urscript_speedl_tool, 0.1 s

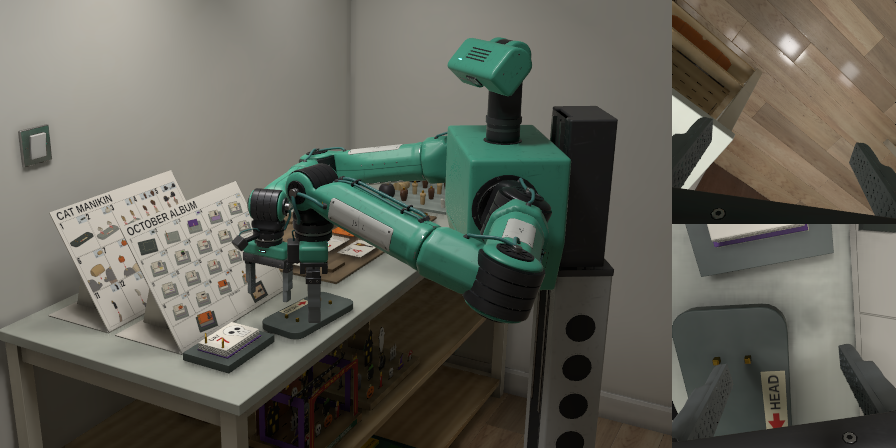R -154 794 1876, -1 100 -1, -87 -1 49, 85. L -39 624 1431, 0 100 0, 2 0 -100, 110. Base. Camera 876, 0 32 95, 100 0 0

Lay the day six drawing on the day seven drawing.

speedl(in_tool([-0.240, 0.008, 0.005, 0.00, 0.00, 0.00]), a=5) # right
rq_move(57) # right
speedl(in_tool([0.000, 0.000, 0.000, 0.00, 0.00, 0.00]), a=5) # left
rq_move(0) # left
set_base([0.000, 0.000, 0.00])
